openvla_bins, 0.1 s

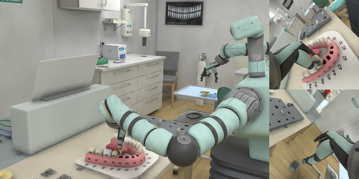R 428 -54 1635, -1 97 23, -91 -10 40, 48, tips 13 -2 104, 13 80 105, 5 37 62. L -52 213 1096, -2 97 23, -15 22 -96, 9, tips 13 -24 104, 13 -54 105, 6 -38 53. Base. Camera 556, 2 -97 -23

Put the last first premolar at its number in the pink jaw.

128 128 128 128 128 128 152 128 128 128 128 128 128 128 128 128 128 130 129 129 129 129 0 128 128 128 128 128 128 128 128 128 128 128 128
